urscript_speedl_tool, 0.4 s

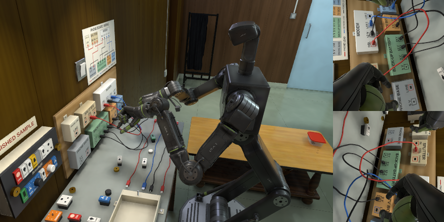R -104 616 1178, -52 68 52, -72 -1 -70, 13, tips 15 28 124, 16 69 125, 6 43 74, -10 41 66, -21 40 59. L -179 578 918, -67 66 -34, 47 2 -88, 17, tips 15 -24 124, 15 -69 126, 7 -43 74, -10 -41 66, -21 -39 59. Base. Camera 794, 2 46 89, 100 -5 0

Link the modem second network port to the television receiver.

speedl(in_tool([0.062, -0.180, 0.093, 0.52, 0.02, 0.48]), a=5) # right
rq_move(213) # right
set_thumb([0.000, 0.000, -0.001]) # right
set_index([-0.002, -0.007, 0.000]) # right
set_middle([0.000, 0.000, 0.000]) # right
set_ring([0.000, -0.004, 0.001]) # right
set_little([0.000, 0.000, 0.000]) # right
speedl(in_tool([0.135, 0.129, 0.053, -0.53, 0.00, -0.46]), a=5) # left
rq_move(213) # left
set_thumb([0.000, -0.004, 0.000]) # left
set_index([0.000, -0.004, -0.002]) # left
set_middle([0.000, 0.000, 0.000]) # left
set_ring([0.000, 0.000, 0.000]) # left
set_little([0.000, 0.000, 0.000]) # left
set_base([0.000, 0.000, 0.000])
